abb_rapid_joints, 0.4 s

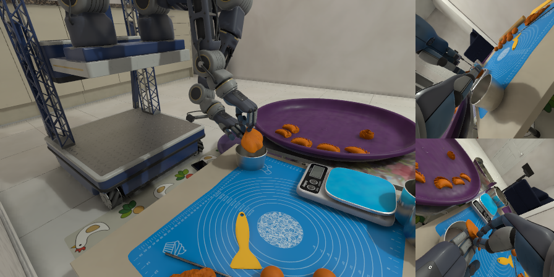R joints -21 66 -5 107 9 -32 6, 718 3 123, 4 0 -100, 100 8 4, 0, tips 15 32 105, 18 45 104, 5 37 63, -9 34 56. L joints 8 89 21 110 -4 -73 -26, 668 11 47, 35 -7 -93, -92 16 -36, 22, tips 47 -87 63, 22 -117 85, 3 -126 90, -15 -122 82. Torso joints 217. Camera 1011 -511 391, -58 68 -45, 77 64 -5
T_ROB_R: MoveAbsJ [-20.6,66.4,-5.4,106.7,9.1,-31.7,5.9], vmax, fine, tool0;
T_ROB_R: g_MoveTo 0.0;
T_ROB_R: Set_thumb [14.8,32.4,104.7];
T_ROB_R: Set_index [17.8,45.5,104.4];
T_ROB_R: Set_middle [5.3,36.9,62.5];
T_ROB_R: Set_ring [-8.6,34.0,56.0];
T_ROB_L: MoveAbsJ [8.2,89.3,20.8,109.8,-3.7,-73.0,-25.7], vmax, fine, tool0;
T_ROB_L: g_MoveTo 21.8;
T_ROB_L: Set_thumb [46.8,-87.1,62.8];
T_ROB_L: Set_index [22.2,-117.3,85.4];
T_ROB_L: Set_middle [3.2,-125.7,89.6];
T_ROB_L: Set_ring [-14.6,-121.8,81.9];
Set_torso [216.8];

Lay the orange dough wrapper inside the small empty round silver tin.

T_ROB_R: MoveAbsJ [-21.7,66.4,-5.5,106.6,10.3,-31.6,5.8], vmax, fine, tool0;
T_ROB_R: Set_thumb [15.4,33.9,104.6];
T_ROB_R: Set_index [17.6,43.7,103.8];
T_ROB_R: Set_middle [5.3,36.9,61.8];
T_ROB_R: Set_ring [-8.6,34.0,56.1];
T_ROB_L: MoveAbsJ [8.7,89.4,20.2,110.0,-4.4,-73.1,-25.3], vmax, fine, tool0;
T_ROB_L: g_MoveTo 22.1;
T_ROB_L: Set_thumb [46.5,-87.2,62.8];
T_ROB_L: Set_index [22.4,-120.1,81.6];
T_ROB_L: Set_middle [3.2,-128.4,85.9];
T_ROB_L: Set_ring [-14.8,-122.1,81.6];
